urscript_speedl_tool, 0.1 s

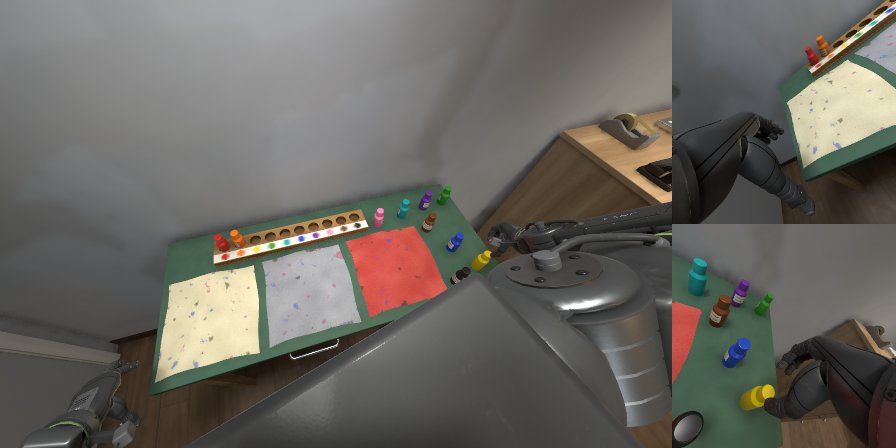R 428 578 332, 0 100 0, 31 0 95, 40, tips 13 13 104, 20 66 105, 5 66 105, -9 34 55, -18 33 50. L -383 563 5, 0 100 0, 47 0 -88, 81, tips 13 10 103, 18 -89 104, 3 -90 105, -11 -90 102, -24 -88 86. Base. Head -28 55. Camera 1501, 0 82 57, 100 0 0

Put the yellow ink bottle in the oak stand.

speedl(in_tool([-0.007, 0.005, 0.103, 0.00, 0.00, 0.00]), a=5) # right
rq_move(130) # right
set_thumb([0.000, 0.000, 0.000]) # right
set_index([0.000, 0.000, 0.000]) # right
set_middle([0.000, 0.000, 0.000]) # right
set_ring([0.000, 0.000, 0.000]) # right
set_little([0.000, 0.000, 0.000]) # right
speedl(in_tool([0.000, 0.000, 0.000, 0.00, 0.00, 0.00]), a=5) # left
rq_move(0) # left
set_thumb([0.000, 0.000, 0.000]) # left
set_index([0.000, 0.000, 0.000]) # left
set_middle([0.000, 0.000, 0.000]) # left
set_ring([0.000, 0.000, 0.000]) # left
set_little([0.000, 0.000, 0.000]) # left
set_base([0.000, 0.000, 0.00])
set_head([0.00, 0.00])
